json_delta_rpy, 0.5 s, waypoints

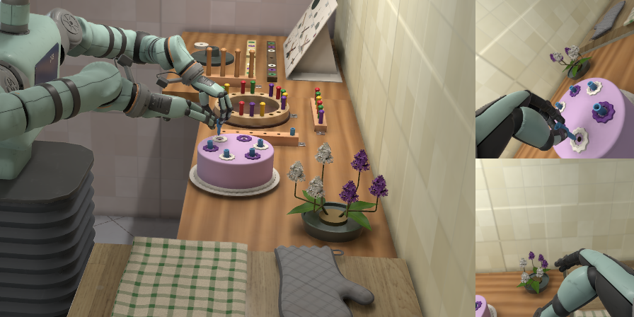R 441 -212 284, 34 69 -64, 93 -34 12, 81, tips 13 -10 103, 18 89 104, 3 90 105. L 473 165 137, 23 -6 -97, -92 33 -23, 5, tips 13 -31 103, 20 -48 105, 5 -49 104. Base. Camera 596 -1657 857, -4 91 -41, 100 6 4

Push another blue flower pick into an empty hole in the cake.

{"right": {"position": {"x": -0.1, "y": -0.4, "z": -0.1}, "rotation": {"roll": 0.0, "pitch": -0.1, "yaw": 0.0}}, "left": {"position": {"x": -1.0, "y": -0.9, "z": -15.5}, "rotation": {"roll": -2.6, "pitch": -6.2, "yaw": 0.1}, "grip": 0.00, "thumb": {"thumb_x": 1.0, "thumb_y": -13.5, "thumb_z": -5.0}, "index": {"index_x": -2.0, "index_y": 7.5, "index_z": -3.0}, "middle": {"middle_x": 0.0, "middle_y": 6.5, "middle_z": -3.0}}}
